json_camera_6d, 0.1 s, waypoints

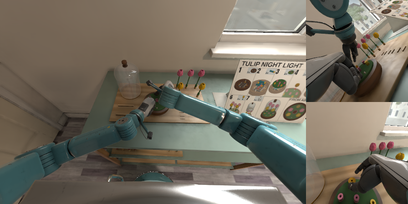R 32 -63 622, -45 15 88, 66 -61 44, 20, tips 15 22 125, 15 71 126, 7 43 74. L 2 25 596, 25 10 96, -37 93 0, 0, tips 21 -44 80, 18 -43 123, 6 -43 74. Base. Camera 548, 0 -59 -80
{"right": {"position": [0.032, -0.063, 0.622], "rotation": [-0.603, -0.778, -0.173, 0.657, -0.609, 0.445], "gripper": 0.020, "thumb": [0.015, 0.022, 0.125], "index": [0.015, 0.071, 0.126], "middle": [0.007, 0.043, 0.074]}, "left": {"position": [0.002, 0.025, 0.596], "rotation": [0.896, 0.353, -0.270, -0.367, 0.930, -0.004], "gripper": 0.000, "thumb": [0.021, -0.044, 0.080], "index": [0.018, -0.043, 0.123], "middle": [0.006, -0.043, 0.074]}, "base": [0.000, 0.000, 0.000]}

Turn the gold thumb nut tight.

{"right": {"position": [0.032, -0.087, 0.590], "rotation": [-0.798, -0.598, 0.074, 0.550, -0.674, 0.493], "gripper": 0.021, "thumb": [0.015, 0.022, 0.125], "index": [0.016, 0.072, 0.126], "middle": [0.007, 0.043, 0.073]}, "left": {"position": [-0.018, 0.013, 0.580], "rotation": [0.897, 0.354, -0.263, -0.374, 0.927, -0.027], "gripper": 0.000, "thumb": [0.021, -0.045, 0.080], "index": [0.020, -0.033, 0.117], "middle": [0.007, -0.043, 0.075]}, "base": [0.000, 0.000, 0.000]}
